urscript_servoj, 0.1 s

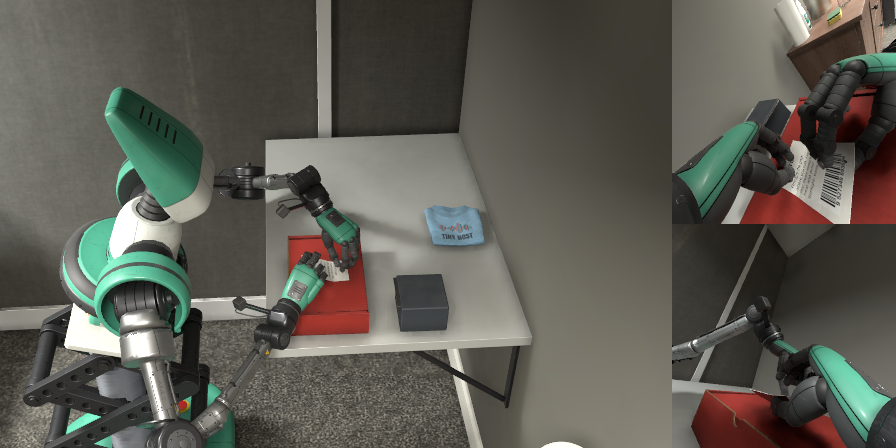R joints 29 55 -37 134 35 7 35, 456 4 104, 32 88 -35, 44 19 88, 25, tips 15 26 124, 24 65 125, 6 65 125, -10 41 66, -21 40 59. L joints 73 36 -44 119 59 -80 18, 535 30 81, 8 -9 -99, -70 70 -12, 6, tips 15 -36 124, 23 -57 126, 6 -57 125, -9 -40 66, -21 -39 60. Torso joints 104. Base. Camera 376 -1496 1381, 8 79 -61, 100 -10 0
servoj([0.5097, 0.9683, -0.6442, 2.3428, 0.6078, 0.1188, 0.6084]) # right
rq_move(190) # right
set_thumb([0.015, 0.026, 0.124]) # right
set_index([0.024, 0.065, 0.125]) # right
set_middle([0.006, 0.065, 0.125]) # right
set_ring([-0.010, 0.041, 0.066]) # right
set_little([-0.021, 0.040, 0.059]) # right
servoj([1.2812, 0.6335, -0.7623, 2.0749, 1.0298, -1.4025, 0.3132]) # left
rq_move(238) # left
set_thumb([0.015, -0.036, 0.124]) # left
set_index([0.023, -0.057, 0.126]) # left
set_middle([0.006, -0.057, 0.125]) # left
set_ring([-0.009, -0.040, 0.066]) # left
set_little([-0.021, -0.039, 0.060]) # left
set_torso([0.104])
set_base([0.000, 0.000, 0.0000])

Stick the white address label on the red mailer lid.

servoj([0.5102, 0.9661, -0.6463, 2.3407, 0.6069, 0.1219, 0.6079]) # right
rq_move(193) # right
set_thumb([0.015, 0.028, 0.124]) # right
set_ring([-0.010, 0.041, 0.065]) # right
set_little([-0.021, 0.039, 0.060]) # right
servoj([1.2777, 0.6338, -0.7640, 2.0730, 1.0265, -1.3978, 0.3109]) # left
rq_move(236) # left
set_thumb([0.014, -0.035, 0.125]) # left
